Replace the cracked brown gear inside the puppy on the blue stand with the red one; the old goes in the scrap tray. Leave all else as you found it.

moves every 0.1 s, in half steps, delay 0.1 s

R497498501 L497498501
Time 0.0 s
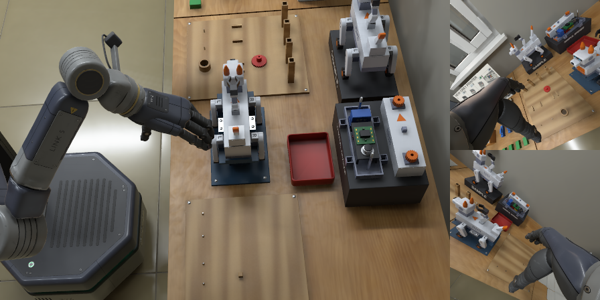C558 R461719395500600500600500502096t515488623i521606624m504606625r487607622l472604602e394713346 L464729510500600500400500498096t515512623i521394624m504394625r487393622l472396602e399716566

B502497500
B508488500
B516475501
B524464501
B530456501
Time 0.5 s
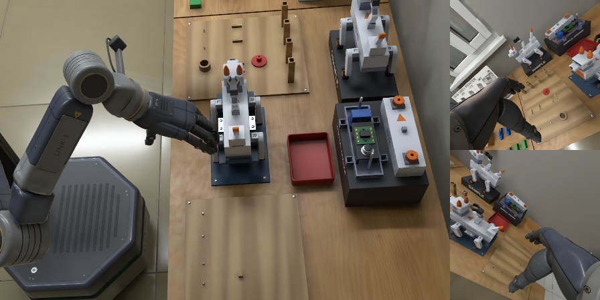C558 R465719390500600499600500503096t515488623i521606624m504606625r487607622l472604602e398713341 L468729505500600499400500497096t515512623i521394624m504394625r487393622l472396602e403716561

R502504490 B533451501
B533450502
B532453502
B528458501
B523465501
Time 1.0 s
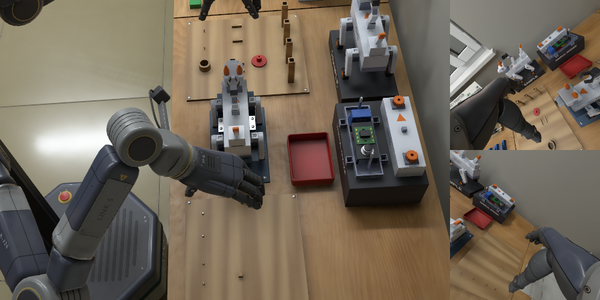C558 R485720363500600500600500503096t515488623i521606624m504606625r487607622l472604602e416714316 L487729478500600500400500497096t515512623i521394624m504394625r487393622l472396602e420716537

B516475501
B508488500
hold
hold
hold
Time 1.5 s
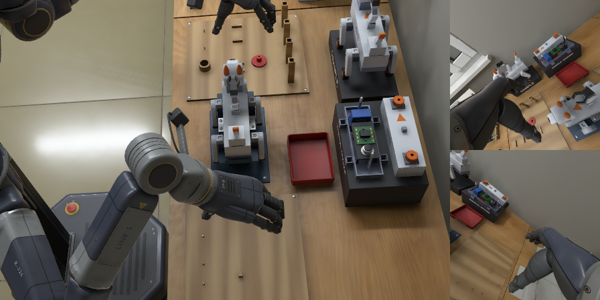C558 R491719355500600500600500503096t515488623i521606624m504606625r487607622l472604602e424713305 L493729470500600500400500497096t515512623i521394624m504394625r487393622l472396602e427716526

hold
hold
hold
hold
hold
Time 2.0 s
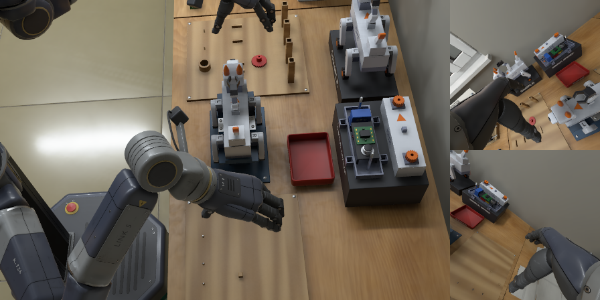C558 R491720355500600500600500503096t515488623i521606624m504606625r487607622l472604602e424714305 L493729470500600500400500497096t515512623i521394624m504394625r487393622l472396602e428716526

hold
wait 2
Li501500500r500511501l500502501
Li502500500m501500500r500542494l502524507
Li502500500m502500500r502563467l506554496
Lr503550448l507560468
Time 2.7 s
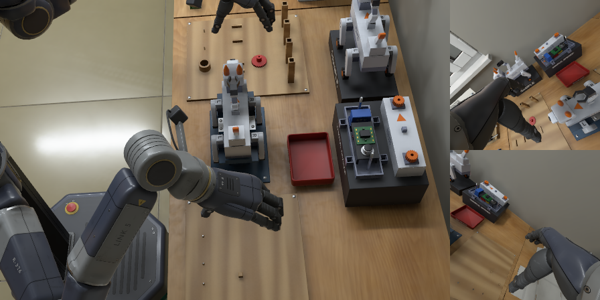C558 R491720355500600500600500503096t515488623i521606624m504606625r487607622l472604602e424714305 L493729470500600500400500497096t515512623i522395624m504394625r487411622l472403606e427716526

Ll505537455
Ll501510465
Ll500500486
Lr500499495l500499494
hold
